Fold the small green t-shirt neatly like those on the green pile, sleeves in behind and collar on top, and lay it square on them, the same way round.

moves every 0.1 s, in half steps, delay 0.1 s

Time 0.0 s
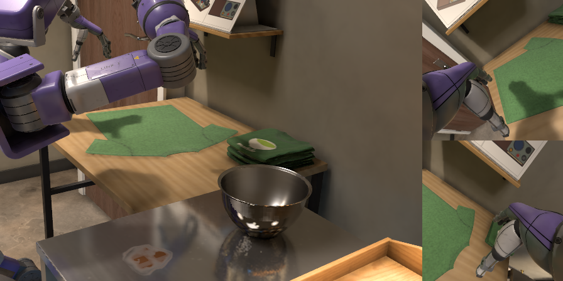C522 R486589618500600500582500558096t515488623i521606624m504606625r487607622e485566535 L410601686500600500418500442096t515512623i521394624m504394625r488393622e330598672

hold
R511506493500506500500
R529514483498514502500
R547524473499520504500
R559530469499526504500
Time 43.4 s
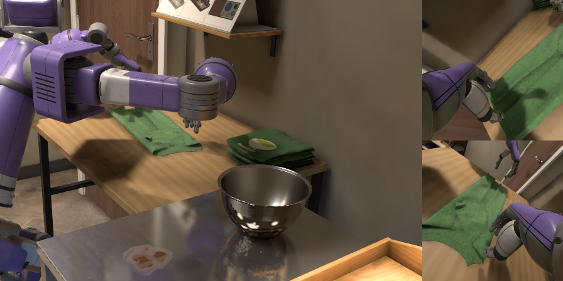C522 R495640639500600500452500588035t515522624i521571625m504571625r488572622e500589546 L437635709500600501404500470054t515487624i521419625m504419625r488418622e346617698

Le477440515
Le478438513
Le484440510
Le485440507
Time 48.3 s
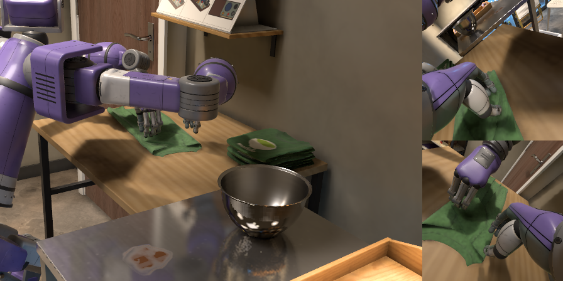C522 R495641639499600501452499588030t515524624i521569626m504570625r488570621e500589546 L459647642500600500450500586030t515475625i521431626m504430625r488430622e382605692

R502510498504500501500 L513500475
R502512498 L514500472504500501500
R502512498502500502500 L515500468505500503500
R500512500502502502500 L515500468
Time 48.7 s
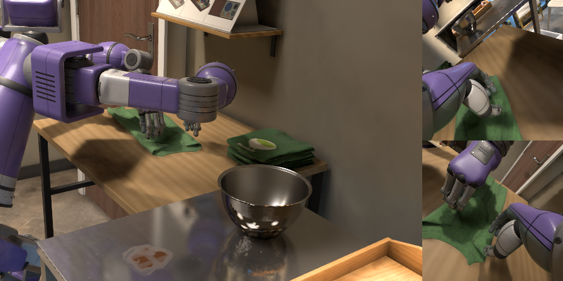C522 R496643638498600503452497588030t515524624i521569626m504570625r488570621e500590545 L461646636499600502450497586030t515475625i521431625m504430625r488430622e387604690

R500512498504502501500 L519502465502500502500
R500510498504500501500 L520502463502500502500e532488479
R502508498 L521500458504500501500
R502508500502500502500 L522500460
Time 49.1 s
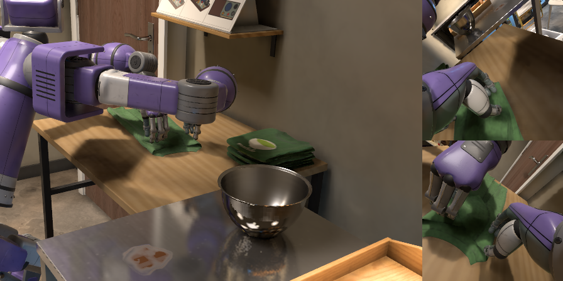C522 R496645638497600506453494588030t515524624i521569626m504570625r488570622e499591543 L465646629497600505450495586030t515475625i521431625m504430625r488430622e393603686

L515502474
R500502500 L506502490500500500500
L500500500
hold
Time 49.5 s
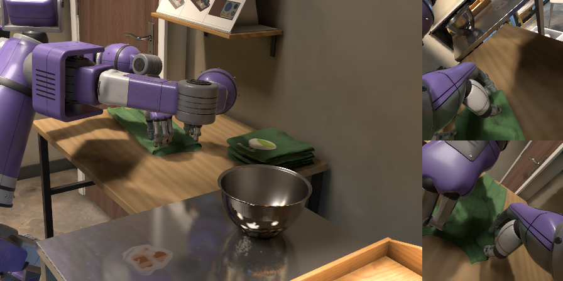C522 R496646638497600507453493588030t515524624i521569626m504570625r488570621e499591543 L468647623497600506450493586030t515475625i521431625m504430625r488430622e398602682

hold
R500504500 L500504500
R500510500 L500510500
R500516500 L500516500
R500518500 L500518500
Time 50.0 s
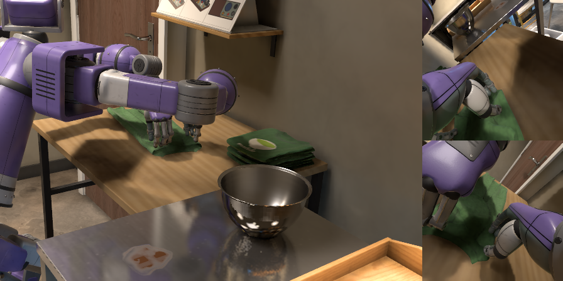C522 R496647638497600507453493588030t515524624i521569626m504570625r488570622e499591543 L468647623497600506450493586030t515475625i521431626m504430625r488430622e398602682

R500518500 L500518500
R500518500 L500518500
R500516500 L500516502
R500512500 L500512500
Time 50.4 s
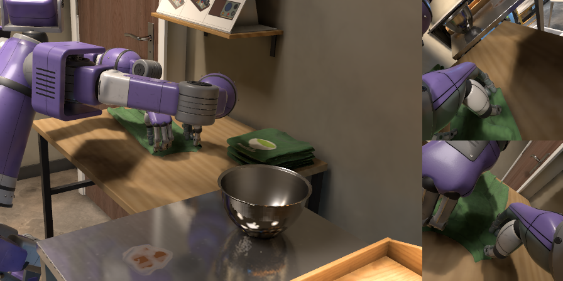C522 R496651638497600506453493588030t515524624i521569626m504570625r488570621e499592544 L468651623497600506450493586030t515475625i521431625m504430625r488430622e398604682

L500508500
hold
Li500499500
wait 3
R500502502t500504500i500495500m500496500r500496500 L498502502t500496500i500503500m500503500r500504500
R499502504t500505500i500494500m500495500r500495500 L497502505t500495500i500504500m500504500r500505500
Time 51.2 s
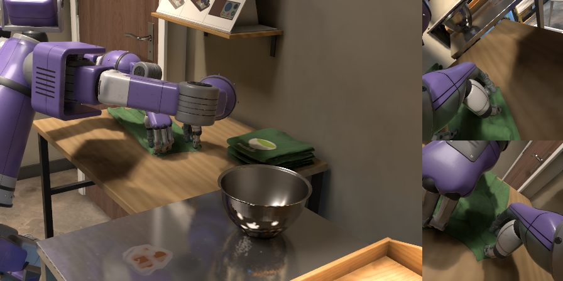C522 R496653638497600507453493588030t515524624i521569626m504570625r488570621e499592544 L468653623497600506450493586030t515476625i521431625m504431625r488430622e397605682

R497502505t500505500i500494500m500495500r500495500 L497502505t500495500i500505500m500504500r500505500
R497502505t500505500i500493500m500495500r500495500 L497502505498500500500t500495500i500505500m500504500r500505500
R497502505t500504500i500493500m500495500r500495500 L497502505t500495500i500505500m500504500r500505500
R497504505502500502500t500504500i500493500m500495500r500495500 L497504507t500495500i500505500m500504500r500505500
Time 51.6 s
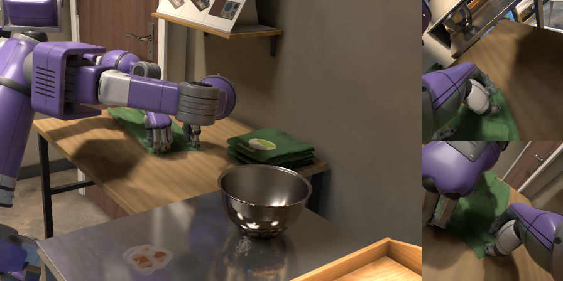C522 R495653639497600507453493588020t515529624i521563626m504564625r488564622e499592545 L468653624497600505450494586021t515471625i521436625m504435625r488435622e397606682

R497504505t500505500i500492499m500494500r500495500 L497504507500500498500t500494500i500505500m500504501r500505500
R499504504t500506500i500492499m500495500r500495500 L497504507t500494500i500506500m500504501r500505500
R499504506t500506500i500492499m500494500r500495500 L497504507498500500500t500493499i500506499m500505500r500505500
R499504504t500507499i500493499m500494499r500495500 L497504507498500500500t500493499i500507499m500506499r500505500
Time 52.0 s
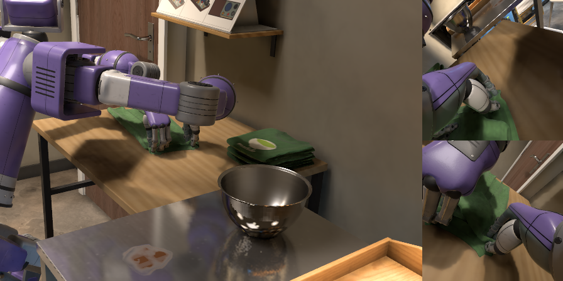C522 R495653640496600508453491588010t515532625i521556626m504558626r488558622e500593545 L467653625498600505450495586012t515466625i521440626m504439626r488442622e395606683

R498504502t500504499i500493498m500494499r500495500 Lt500493499i500507499m500507499r500505500
Rm500494499r500495500 Lt500494500r500505500
Rm500494500r500495500 Lt500498499i500507499m500506499r500506500
Ri499496499m500494500r500495500 Li499507499m500506499r500505500
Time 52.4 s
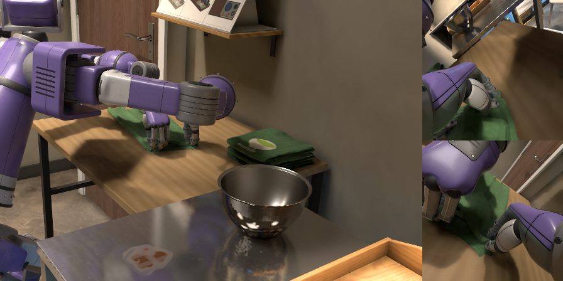C522 R494653640496600508453491588004t515533625i522550625m504553626r487552622e500593546 L467653626498600504450496586003t515463625i522445626m504445626r488448622e395606684

Rt500506499i499500500m501498499 Li499507498m500506499
Rt501514496i499495498m501496497 Li499506498m500506499
Rt502523493i499490496m501494496 Lt501493498i500504499m500502499
Rt502528490i499488495m501492496 Lt502484495i499508497m501503497
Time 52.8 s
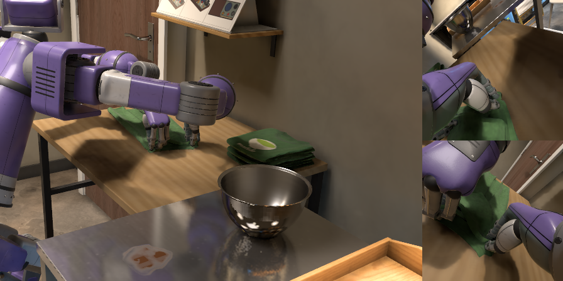C522 R494653641496600508453491588003t515532625i521549625m504552626r487547622e500593546 L467653626498600504450496586002t515466625i521449626m504449626r488452622e395606684

Lt502476492i499512495m501505497
Rm501491496 Lt503474490i498514494m501507496
hold
R500504500
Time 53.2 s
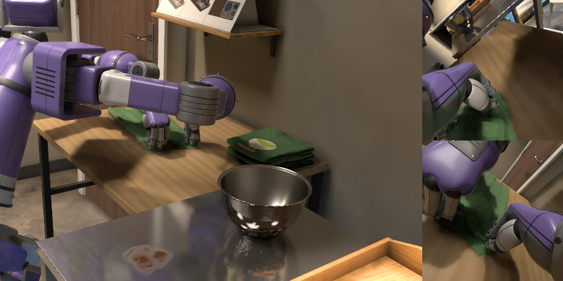C522 R494653641496600508453491588000t516534625i523547625m505551626r487547622e500593546 L467653626498600504450495586000t514463625i519449626m504448626r488453622e395606684

hold
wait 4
R500500500 L500498502
R500494500500500498500 L500492502502500502500
R498486502 L500486502504500501500
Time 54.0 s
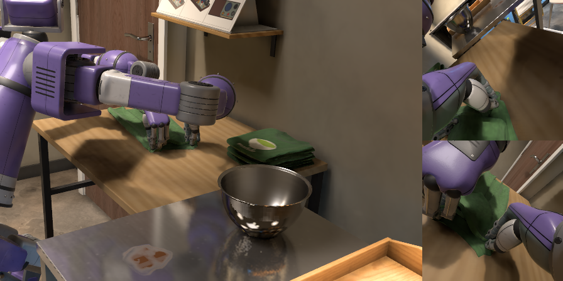C522 R494652641496600508453491588000t516534625i524547625m505551626r487547622e500593546 L466653626498600504450495586000t513463625i517449625m504448625r488453622e395606684

R497480503499500496500t502527490i496489495 L500480502
R495472507499500494500 L497472505
R492466512501500494500 L494466511499500496500e490478512
R490460519501500494500i498488495 L490460519499500494500
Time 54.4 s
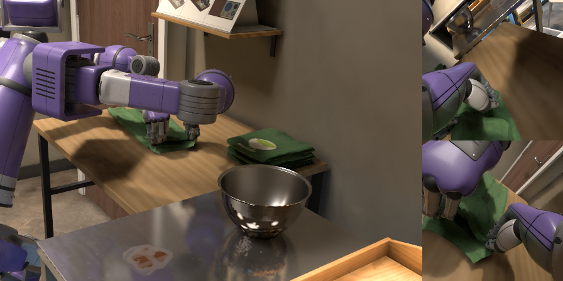C522 R494647642500600507453494588000t515535625i521548625m505551626r487547622e500592546 L466647627497600506450494586000t513463625i517449625m504448625r488453622e395604684

R487456523500500492500 L487458523499500494500
R484454528498500490500 L484454528496500493500
R481452533497500488500 L481452533494500493500
R476450540497502488500i499487494e511476541 L478450540494500493500
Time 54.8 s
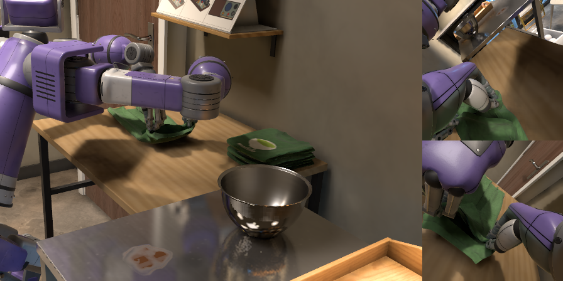C522 R491638647506600507453497588000t515535625i520549625m505551626r487547622e501590549 L463638632503600504449498586000t513463625i517449625m504448625r488453622e390600689

R475450544497502488500 L475450544496502491500
R472450549495502489500 L474450551494502491500
R471450554493502489500 L471450554492500493500e450484525
R470456558493502489500 L469458556493500495500
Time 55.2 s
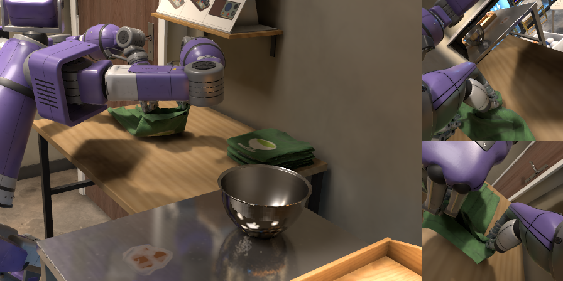C522 R486627656515599504454504589000t515536625i520550625m505551626r487547622e503585560 L458627642509600500450505587000t513463625i517449625m504448625r488453622e381598694

R469464556495500489500 L471464556495500495500
R479480535498500492500 L481480535
R492492512 L492494512
L502500500500502500500
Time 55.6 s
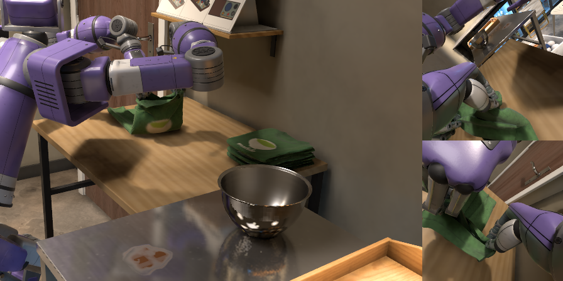C522 R481621666521598500455509589000t515536625i520550625m505551626r487547622e503579574 L453621651512599496450509586000t513463625i517449625m504448625r488453622e372596698

R502500498500500500500 L502500500
R500500500
hold
hold
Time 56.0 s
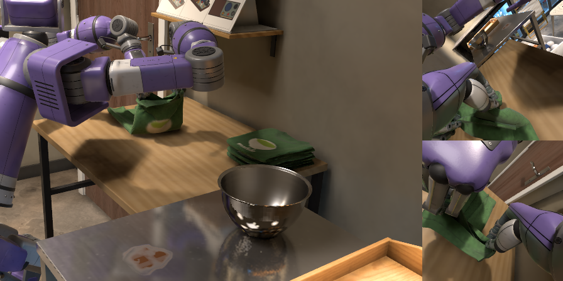C522 R481621665521598500455509589000t515536625i520550625m505551626r487547622e503579574 L453621651512599496451509587000t513463625i517449625m504448625r488453622e372596698

R500500500
hold
R495498507500500498500 L495498507
R482490531497502495500 L482490531497500497500
R471484554494502491500 L471484554492500493500
R463486566493502489500 L465486565492500493500
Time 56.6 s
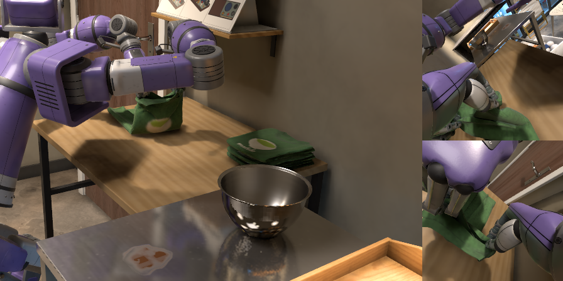C522 R480620668523597500456511589000t515536625i520550625m505551626r487547622e503578578 L452620653513599496451510587000t513463625i517449625m504448625r488453622e370597699

R463492566493502489500e476472583 L465492565492500493500
R466500561493502489500 L468502560493502495500
R468510558492504492500 L468510560493502495500e456512506
R469518556492504493500 L470518558493500495500
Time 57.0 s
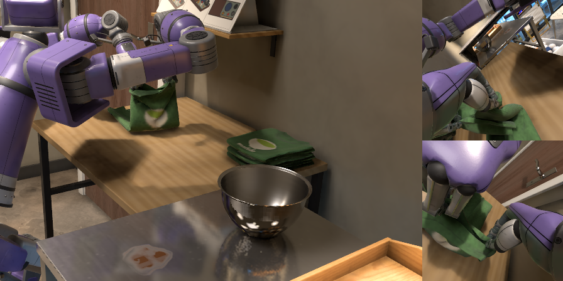C522 R472618682530595494458519589000t515536625i520550625m505551626r487547622e498573596 L445618667518598490452518586000t513463625i517449625m504448625r488453622e359600701

R470524558492502493500 L470524558491500496500
R469532556492502493500 L471532556491502498500
R471540556490502494500 L471540556490502500500
R473546553490504494500 L473546553490500500500
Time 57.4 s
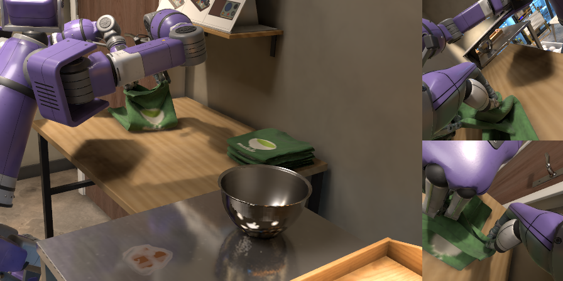C522 R466623693534593487461527588000t515536625i520550625m505551626r487547622e490573611 L439623679521596483454525585000t514463625i517449626m504448625r488453622e351604701

R472548551490504494500e452516562 L474548551490500500500
R472550549491502496500e448518561 L474550549490500500500e494514499
R475548546490502500500e449524554 L475548546490500500500e491516496
R479548544488502503500 L477548544490500500500
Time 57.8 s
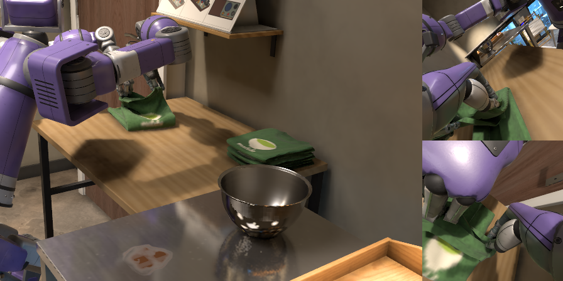C522 R460633704537590479465535587000t515536625i520550625m505551626r487547622e479577625 L433633689521595475454532583000t514463625i517449626m504448625r488453622e347609700

R482544539490502502500 L482544537492500500500
R484536530494500501500 L486536530494500499500
R487528523496500501500 L487530523496500501500
R490524521496500501500 L490526521496500501500
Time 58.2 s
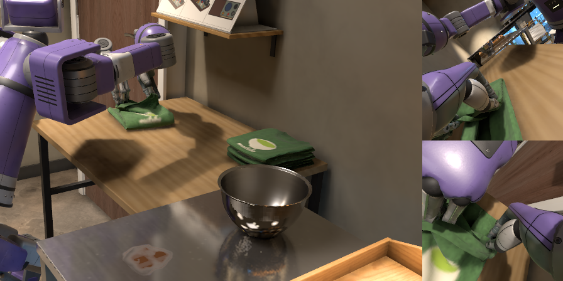C522 R456642712535589471465541584000t515536625i520550625m505551626r487547622e468583635 L429642697521593469454538581000t514463625i517449626m504448625r488453622e347613699

R492522520494500501500 L492522518496500501500
R493518516495500503500 L493516514496500501500
R494512510497500503500e475520516 L496512509497500503500
R498506502 L499506504
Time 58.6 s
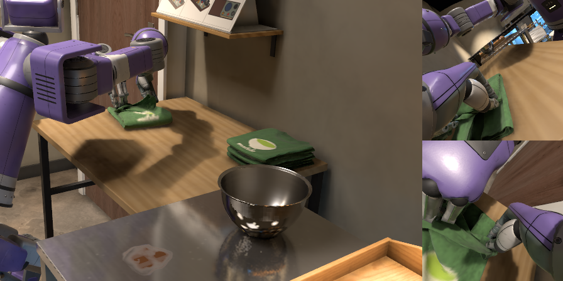C522 R454647716533588467464544582000t515536625i520550625m505551626r487547622e460588640 L427647701521592466454540579000t514463625i517449626m504448625r488453622e349615699

L500502502500500500500
hold
hold
R498500502 L496500501
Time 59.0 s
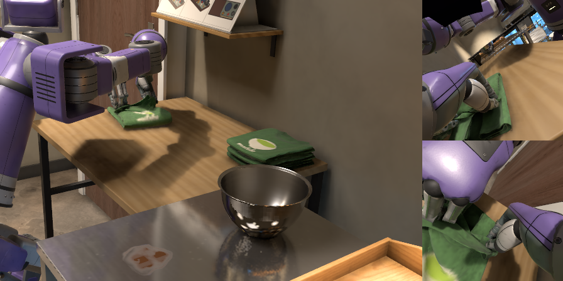C522 R454648716533588467464544582000t515536625i520550625m505551626r487547622e459589641 L427648702520591465454540579000t514463625i517449626m504448625r488453622e349615698

R497502505 L495500503
R495502507 L493500504
R495502507 L493502504
L495502503
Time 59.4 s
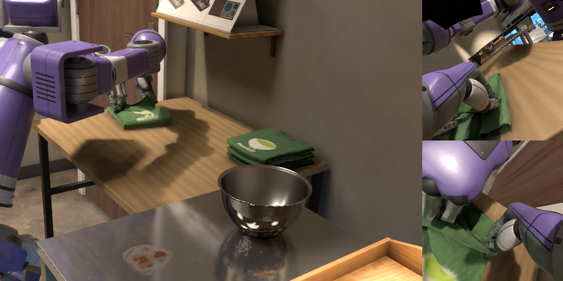C522 R454648717533588467464544582000t515536625i520550625m505551626r487547622e457590642 L426648702520591465454540579000t514463625i517449626m504448625r488453622e349615699

hold
hold
hold
R498498502503500503500t502522492i500489496m500495497r500503500 L498498502505500503500t503480492i503512495m500504497r500498500
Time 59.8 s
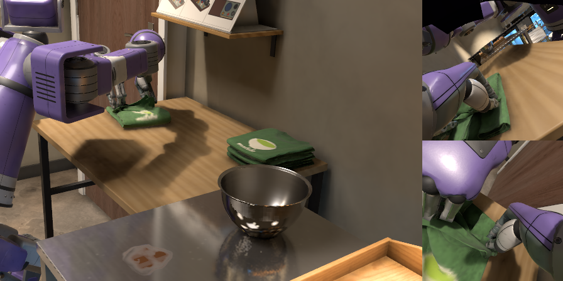C522 R453648718533588467464544582000t515536625i520550625m505551626r487547622e456590642 L425648703520591465454540579000t514463625i517449626m504448625r488453622e348615699

R498498502508500508500t501506497i501504500m499508500r500509500 L499498504509500504500t502496498i503498500m499492500r500491500
R498498502510498510500t500487499i501520501m499517500r499528502 L497498505510500506500t501514500i502480501m500480500r498472502
R500498502512498510500t500480499i501525500m500521500r499528500 L497498505510500508500t500521500i501477500m500477500r499469501
R499498504512498510500t500478500i501525498m500516499r500520499 L497498505511500506500t500524500i501478499m500481500r500479499
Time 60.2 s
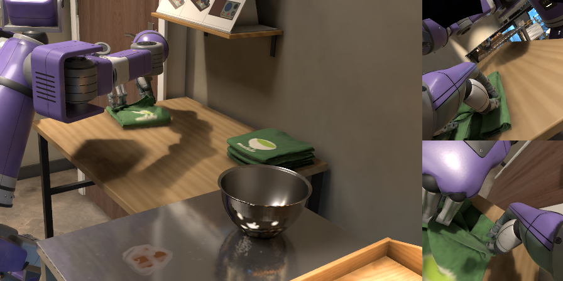C522 R452648718529592473461537584013t515533624i520559627m504562626r487564623e460590640 L424648704517594471452534581015t515467624i520439626m504436625r487436623e348614699

R499498504510498510500t500488500i500513498m500512499r501508498 L499498504511500506500t500513500m500491500
R498498502510498510500 L497498505510500506500t500504500
R498498502510500510500m500504500 L497498505510500506500
R499498504510500510500 L497498505511500506500e495482505
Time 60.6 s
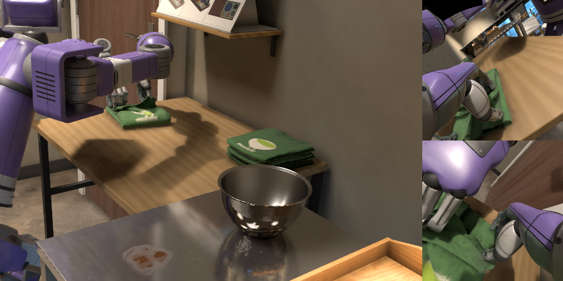C522 R452647719522596481458527587047t515516624i521578625m504577625r488577621e466591637 L423648705513597478451525584047t515485624i521423625m504422625r487422622e348612700

R499498504510498510500 L497498507511500506500
R498498502510498510500 L497498505510500506500
R500498502510498510500 L499498504510500508500
R499498504510498510500 L499496504511500506500
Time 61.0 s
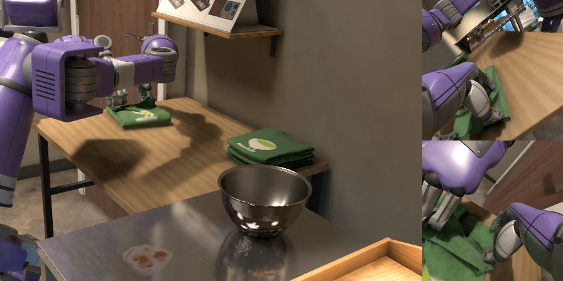C522 R451647720515598488456517588047t515516624i521578625m504577625r488578621e470593634 L423647706508599486450516585047t515484624i521422625m504422625r487422622e347609700

R499500504512498510500 L497498505511500506500
R498500502512498510500 L497500505510500506500
R500498502510500510500 L499498504510500506500
hold
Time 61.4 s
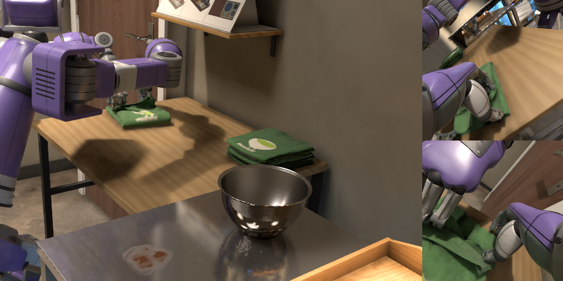C522 R451647721509600497453507588047t515516624i521578625m504577625r488578621e474595631 L422647708504600493450508586047t515484624i521422625m504422625r487422622e347607701

L498500502502500502500
hold
L500500500
hold
R498500502 L500500500
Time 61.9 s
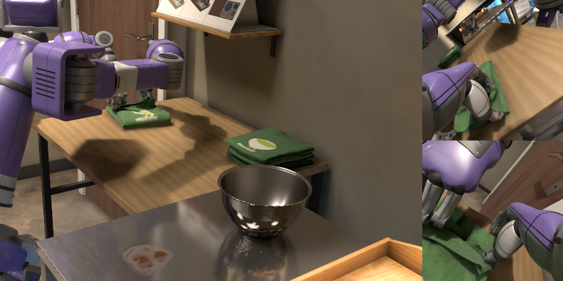C522 R451647722507600498454505588047t515516624i521578625m504577625r488578621e475596630 L422647708503600496450505586047t515484624i521422625m504422625r487422622e347606701

R497500507 L497500505
R494502511502500502500 L494502511
R493502514 L493502514502500502500
R491502516 L491502516
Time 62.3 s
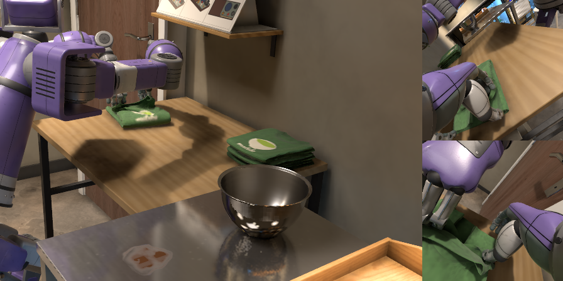C522 R450647723506600499454504589047t515516624i521578625m504577625r488578621e474597631 L421647710503600496450505586047t515484624i521422625m504422625r487422622e347606701

R490502519500500502500 L490502519502500502500
R490504519502500502500t500501500 L490502519
R488502519502498502500 L490502519502500502500
R490502521502500502500 L490502519
